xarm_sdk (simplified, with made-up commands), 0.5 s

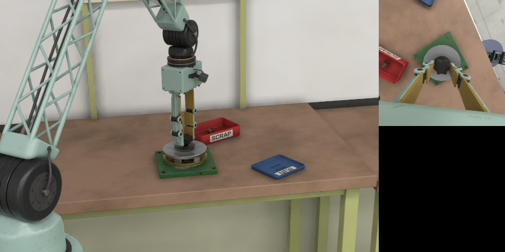R 762 17 107, 0 0 -100, -100 2 0, 53. Base. Camera -859 -988 871, 80 48 -36, 51 -86 -3
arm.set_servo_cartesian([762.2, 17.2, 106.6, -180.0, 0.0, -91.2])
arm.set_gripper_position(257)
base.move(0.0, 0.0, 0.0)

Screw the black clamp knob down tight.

arm.set_servo_cartesian([763.0, 16.6, 106.6, -180.0, 0.0, -137.7])
arm.set_gripper_position(230)
